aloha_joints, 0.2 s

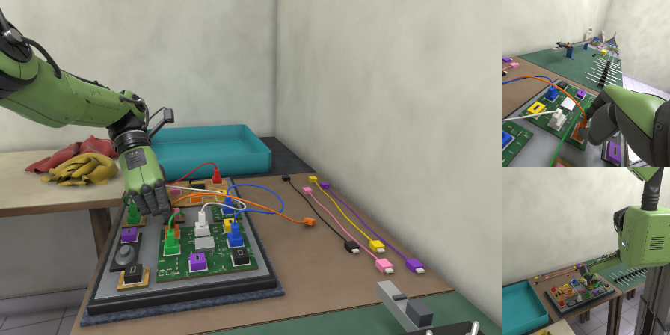R joints -22 28 98 -105 163, 185 -435 75, 11 -26 -96, -90 -44 1, 5, tips 16 33 124, 16 61 125, 7 45 62, -10 43 55. Torso joints 883. Base. Camera -331 -701 359, 93 19 -32, 20 -98 -1
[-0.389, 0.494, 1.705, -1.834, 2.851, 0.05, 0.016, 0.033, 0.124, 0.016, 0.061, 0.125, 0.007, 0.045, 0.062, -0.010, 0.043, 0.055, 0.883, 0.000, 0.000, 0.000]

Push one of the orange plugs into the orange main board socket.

[-0.334, 0.479, 1.636, -1.881, 2.857, 0.00, 0.019, 0.069, 0.106, 0.023, 0.025, 0.105, 0.007, 0.045, 0.062, -0.010, 0.042, 0.056, 0.882, 0.000, 0.000, 0.001]
